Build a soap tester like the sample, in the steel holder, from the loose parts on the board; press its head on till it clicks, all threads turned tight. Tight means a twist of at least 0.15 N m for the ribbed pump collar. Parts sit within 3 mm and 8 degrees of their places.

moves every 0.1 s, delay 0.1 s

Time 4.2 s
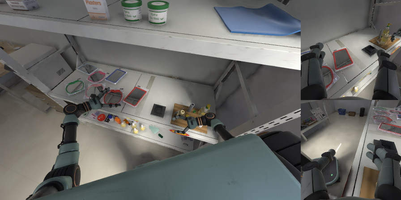C554 R542678326408540501498493600077t500452645i512547646m488547646e598616256 L433637360574525562561514422126t500575645i512426647m488426647e413623248

hold
hold
hold
hold
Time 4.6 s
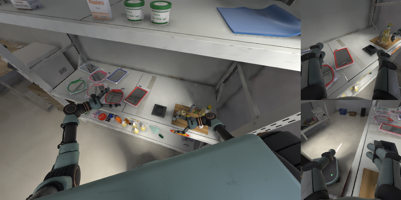C554 R542678326408540501498493600077t500452645i512547646m488547646e599616256 L433637360574525562561514422126t500575645i512426647m488426647e413623248

R503498501495502495500
R506496503489503490500
R508493504485505485500
R508492504484508482500
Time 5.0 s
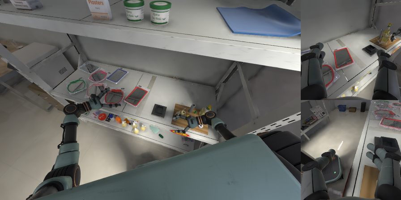C554 R543678326410544500499499600077t500452645i512547646m488547646e601614256 L433637360574525562561514422126t500575645i512426647m488426647e413623248

R507491504484512480500
R507491503485514480500
R507491503487516480500
R507491502489518480500
